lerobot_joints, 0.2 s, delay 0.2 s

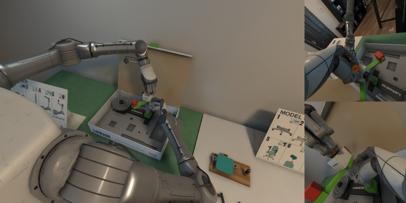R joints 20 39 -39 98 88 -13 34, 637 -95 971, 3 97 -24, 100 -3 1, 18, tips 16 33 133, 25 68 135, 7 68 135, -11 47 60. L joints 78 19 -66 66 112 -76 -70, 636 -91 1071, 0 -1 -100, 59 81 0, 23, tips 16 -32 133, 26 -70 134, 6 -71 134, -11 -46 60. Torso joints 874. Base. Camera 19 -368 1678, 65 26 -72, 39 -92 2
{"right_j1.pos": 19.8, "right_j2.pos": 39.0, "right_j3.pos": -38.7, "right_j4.pos": 98.3, "right_j5.pos": 88.3, "right_j6.pos": -13.2, "right_j7.pos": 34.3, "right_grip.pos": 17, "right_thumb_x.pos": 15.8, "right_thumb_y.pos": 33.5, "right_thumb_z.pos": 133.2, "right_index_x.pos": 25.4, "right_index_y.pos": 67.8, "right_index_z.pos": 134.8, "right_middle_x.pos": 6.8, "right_middle_y.pos": 67.8, "right_middle_z.pos": 134.9, "right_ring_x.pos": -10.9, "right_ring_y.pos": 46.9, "right_ring_z.pos": 60.3, "left_j1.pos": 78.4, "left_j2.pos": 18.8, "left_j3.pos": -65.7, "left_j4.pos": 66.4, "left_j5.pos": 111.9, "left_j6.pos": -76.4, "left_j7.pos": -69.7, "left_grip.pos": 22, "left_thumb_x.pos": 15.6, "left_thumb_y.pos": -31.7, "left_thumb_z.pos": 133.0, "left_index_x.pos": 25.5, "left_index_y.pos": -70.3, "left_index_z.pos": 134.2, "left_middle_x.pos": 5.6, "left_middle_y.pos": -71.2, "left_middle_z.pos": 134.3, "left_ring_x.pos": -10.9, "left_ring_y.pos": -46.4, "left_ring_z.pos": 59.9, "t1.pos": 874.4, "forward.pos": 0.0, "left.pos": 0.0, "turn_left.pos": 0.0}

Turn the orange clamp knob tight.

{"right_j1.pos": 19.9, "right_j2.pos": 39.0, "right_j3.pos": -38.7, "right_j4.pos": 98.2, "right_j5.pos": 88.6, "right_j6.pos": -13.3, "right_j7.pos": 34.1, "right_grip.pos": 3, "right_thumb_x.pos": 8.9, "right_thumb_y.pos": 63.8, "right_thumb_z.pos": 120.3, "right_index_x.pos": 23.4, "right_index_y.pos": 55.1, "right_index_z.pos": 130.7, "right_middle_x.pos": 5.5, "right_middle_y.pos": 54.0, "right_middle_z.pos": 129.0, "right_ring_x.pos": -10.9, "right_ring_y.pos": 46.9, "right_ring_z.pos": 60.4, "left_j1.pos": 78.3, "left_j2.pos": 18.8, "left_j3.pos": -65.7, "left_j4.pos": 66.3, "left_j5.pos": 111.8, "left_j6.pos": -76.5, "left_j7.pos": -69.5, "left_grip.pos": 23, "left_thumb_x.pos": 15.6, "left_thumb_y.pos": -30.8, "left_thumb_z.pos": 133.0, "left_index_x.pos": 25.6, "left_index_y.pos": -71.7, "left_index_z.pos": 134.3, "left_middle_x.pos": 5.8, "left_middle_y.pos": -72.4, "left_middle_z.pos": 134.3, "left_ring_x.pos": -10.9, "left_ring_y.pos": -46.5, "left_ring_z.pos": 59.8, "t1.pos": 874.4, "forward.pos": 0.0, "left.pos": 0.0, "turn_left.pos": 0.0}
